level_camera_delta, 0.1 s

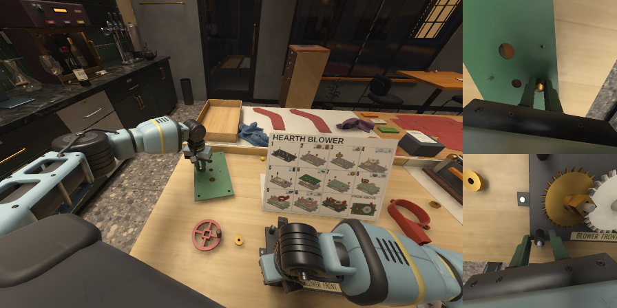R 125 522 101, 0 100 1, 99 0 16, 36. L -141 521 500, 0 100 -1, -98 0 18, 17. Base. Camera 561, 0 65 76, 100 0 0

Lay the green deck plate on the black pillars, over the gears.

R500490500 L501491498500500500483 B500500500
